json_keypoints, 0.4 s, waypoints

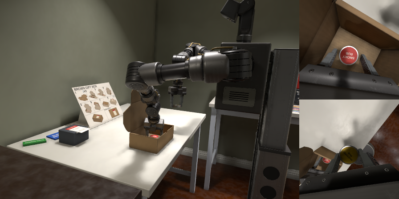R 410 -248 182, 0 0 -100, -73 -68 0, 56. L 478 -50 21, 9 -39 -92, -97 -23 0, 72. Base. Camera 54 1060 476, 38 -91 -19, -92 -39 4
{"right": {"points": [409.5, -248.5, 301.6, 437.7, -222.1, 181.8, 382.1, -274.1, 181.4]}, "left": {"points": [467.5, -3.1, 130.7, 433.2, -60.5, 20.9, 523.1, -39.7, 20.6]}, "base": [0.0, 0.0, 0.000]}

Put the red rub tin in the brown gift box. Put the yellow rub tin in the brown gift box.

{"right": {"points": [423.0, -195.2, 288.0, 452.3, -179.1, 168.1, 401.1, -221.1, 168.2]}, "left": {"points": [462.2, 13.0, 218.2, 434.4, -47.3, 108.7, 518.0, -16.2, 106.7]}}
